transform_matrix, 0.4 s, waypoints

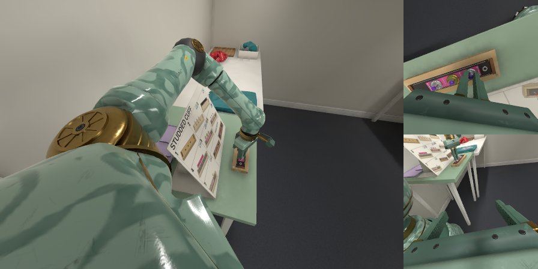R 276 -215 70, 42 81 -42, 89 -45 3, 110. L 468 329 41, 0 -1 -100, -98 -21 0, 12. Base. Head 60 45. Camera 109 70 568, 36 62 -70, 87 -50 0
right matrix: 0.162 0.894 0.417 0.276 0.389 -0.447 0.806 -0.215 0.907 0.031 -0.420 0.070; gripper: 0.110
left matrix: 0.215 -0.977 -0.001 0.468 -0.977 -0.215 -0.006 0.329 0.006 0.003 -1.000 0.041; gripper: 0.012
base: 0.000 0.000 0.000
head: 1.048 0.779

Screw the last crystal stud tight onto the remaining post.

right matrix: 0.161 0.894 0.419 0.277 0.388 -0.447 0.806 -0.215 0.907 0.033 -0.419 0.071
left matrix: -0.457 -0.889 -0.004 0.468 -0.889 0.457 -0.002 0.329 0.004 0.002 -1.000 0.039; gripper: 0.000
base: 0.000 0.000 -0.001
head: 1.035 0.780
